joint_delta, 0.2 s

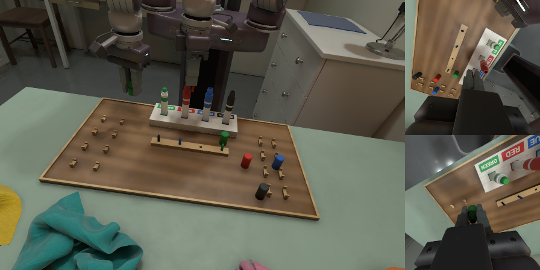R joints -4 23 27 104 -1 26 -163, 415 -166 130, -1 -1 -100, 22 98 -1, 21. L joints -29 19 28 92 -1 40 -43, 408 -7 183, 1 0 -100, -95 -30 -1, 5. Torso joints 717. Base. Camera 941 51 465, -75 -1 -66, -12 99 12

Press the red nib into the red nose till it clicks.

R500501500499500500500479 L475476493515507522615495 B500500500
